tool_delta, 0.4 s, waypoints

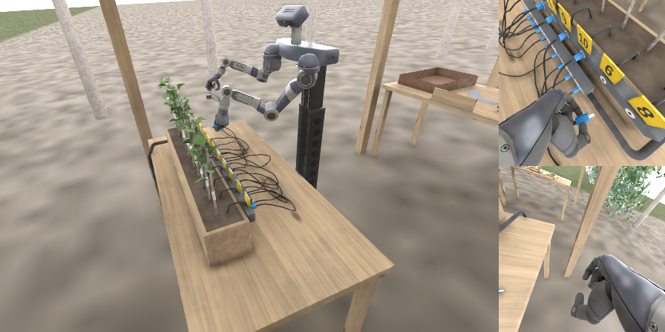R -308 633 2056, 2 96 -29, -100 0 -5, 16, tips 17 25 106, 17 69 107, 7 44 74, -10 40 66, -21 39 60. L -244 697 1516, -46 81 36, -17 -48 86, 3, tips 18 -34 106, 18 -58 108, 7 -45 63, -10 -43 56, -22 -42 51. Base. Camera 854, -3 55 84, 100 5 0

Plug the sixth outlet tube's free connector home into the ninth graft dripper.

R500500500500500500500t500500500i500501501m500500500r500500500l500500500 L522456489501504480497t500496498i501507497m500500500r500500500l500500500 B500500500
